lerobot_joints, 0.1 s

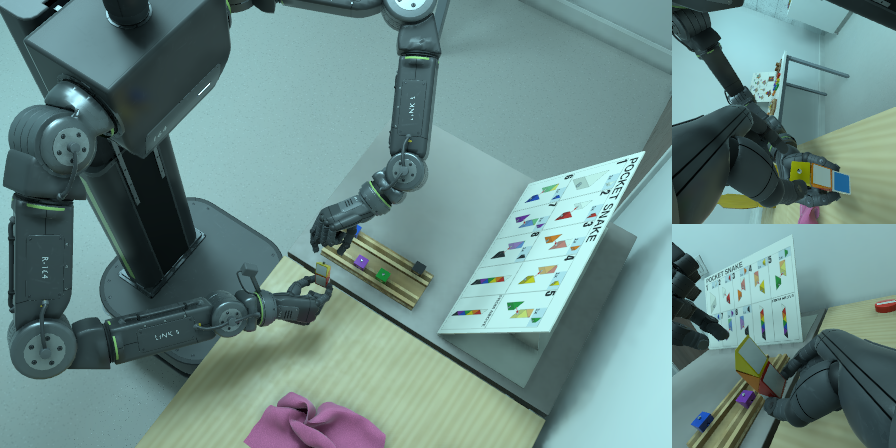R joints 28 50 -68 108 0 -6 115, 450 -46 89, -1 88 -47, 100 5 7, 10, tips 13 23 104, 13 54 105, 5 38 53, -9 36 47, -18 35 43. L joints 94 30 -122 93 -12 46 39, 438 -8 164, 14 -55 -82, 78 57 -25, 21, tips 13 -16 104, 12 -63 105, 6 -37 62, -8 -34 55, -18 -33 50. Torso joints 776. Base. Camera 700 -488 1292, -22 41 -88, 83 55 5
{"right_j1.pos": 28.0, "right_j2.pos": 50.2, "right_j3.pos": -67.9, "right_j4.pos": 107.9, "right_j5.pos": 0.4, "right_j6.pos": -6.1, "right_j7.pos": 115.2, "right_grip.pos": 12, "right_thumb_x.pos": 12.5, "right_thumb_y.pos": 23.2, "right_thumb_z.pos": 104.1, "right_index_x.pos": 12.6, "right_index_y.pos": 53.8, "right_index_z.pos": 105.4, "right_middle_x.pos": 5.4, "right_middle_y.pos": 37.7, "right_middle_z.pos": 52.7, "right_ring_x.pos": -8.7, "right_ring_y.pos": 35.7, "right_ring_z.pos": 46.7, "right_little_x.pos": -18.3, "right_little_y.pos": 35.2, "right_little_z.pos": 43.0, "left_j1.pos": 94.0, "left_j2.pos": 30.2, "left_j3.pos": -122.4, "left_j4.pos": 93.0, "left_j5.pos": -12.1, "left_j6.pos": 45.7, "left_j7.pos": 39.4, "left_grip.pos": 26, "left_thumb_x.pos": 12.6, "left_thumb_y.pos": -16.3, "left_thumb_z.pos": 104.4, "left_index_x.pos": 12.3, "left_index_y.pos": -62.6, "left_index_z.pos": 104.9, "left_middle_x.pos": 5.5, "left_middle_y.pos": -36.9, "left_middle_z.pos": 61.9, "left_ring_x.pos": -8.3, "left_ring_y.pos": -33.8, "left_ring_z.pos": 55.1, "left_little_x.pos": -18.0, "left_little_y.pos": -32.6, "left_little_z.pos": 49.8, "t1.pos": 776.1, "forward.pos": 0.0, "left.pos": 0.0, "turn_left.pos": 0.0}

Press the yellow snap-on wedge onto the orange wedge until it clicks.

{"right_j1.pos": 28.0, "right_j2.pos": 50.2, "right_j3.pos": -67.8, "right_j4.pos": 107.9, "right_j5.pos": 0.6, "right_j6.pos": -6.1, "right_j7.pos": 115.0, "right_grip.pos": 0, "right_thumb_x.pos": 13.5, "right_thumb_y.pos": 37.1, "right_thumb_z.pos": 100.1, "right_index_x.pos": 14.8, "right_index_y.pos": 39.9, "right_index_z.pos": 100.6, "right_middle_x.pos": 5.4, "right_middle_y.pos": 37.7, "right_middle_z.pos": 52.6, "right_ring_x.pos": -9.0, "right_ring_y.pos": 35.1, "right_ring_z.pos": 47.0, "right_little_x.pos": -18.0, "right_little_y.pos": 35.2, "right_little_z.pos": 43.1, "left_j1.pos": 88.1, "left_j2.pos": 38.0, "left_j3.pos": -119.2, "left_j4.pos": 100.4, "left_j5.pos": -1.2, "left_j6.pos": 30.8, "left_j7.pos": 47.0, "left_grip.pos": 26, "left_thumb_x.pos": 12.6, "left_thumb_y.pos": -15.7, "left_thumb_z.pos": 104.4, "left_index_x.pos": 12.3, "left_index_y.pos": -62.5, "left_index_z.pos": 104.9, "left_middle_x.pos": 5.5, "left_middle_y.pos": -36.8, "left_middle_z.pos": 61.6, "left_ring_x.pos": -8.4, "left_ring_y.pos": -33.7, "left_ring_z.pos": 54.5, "left_little_x.pos": -17.5, "left_little_y.pos": -32.6, "left_little_z.pos": 49.2, "t1.pos": 776.1, "forward.pos": 0.1, "left.pos": 0.2, "turn_left.pos": 0.0}
